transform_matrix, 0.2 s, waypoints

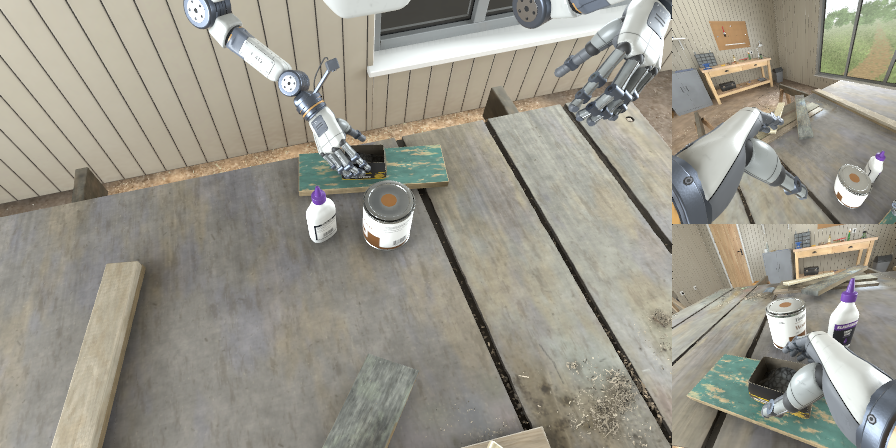R 316 -84 797, 20 68 -71, 98 -19 9, 89, tips 16 -6 124, 21 96 126, 4 99 125, -13 97 122, -28 95 106. L 560 164 1131, -2 -61 -79, -90 36 -25, 96, tips 15 12 123, 21 -106 124, 4 -106 125, -13 -107 122, -28 -104 102. Camera 982 -259 1572, -53 8 -84, 22 97 -5
right matrix: 0.069 0.978 0.197 0.316 0.709 -0.187 0.680 -0.084 0.702 0.093 -0.706 0.797; gripper: 0.089; thumb: 0.016 -0.006 0.124; index: 0.021 0.096 0.126; middle: 0.004 0.099 0.125; ring: -0.013 0.097 0.122; little: -0.028 0.095 0.106
left matrix: -0.437 -0.899 -0.020 0.560 -0.709 0.359 -0.607 0.164 0.553 -0.251 -0.794 1.131; gripper: 0.096; thumb: 0.015 0.012 0.123; index: 0.021 -0.106 0.124; middle: 0.004 -0.106 0.125; ring: -0.013 -0.107 0.122; little: -0.028 -0.104 0.102

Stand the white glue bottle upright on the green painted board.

right matrix: 0.070 0.978 0.196 0.316 0.709 -0.187 0.680 -0.084 0.701 0.092 -0.707 0.797; gripper: 0.091; thumb: 0.015 -0.007 0.125; index: 0.021 0.099 0.125; middle: 0.004 0.099 0.126; ring: -0.013 0.099 0.122; little: -0.028 0.098 0.105
left matrix: -0.431 -0.902 -0.017 0.560 -0.713 0.353 -0.606 0.164 0.553 -0.249 -0.795 1.131
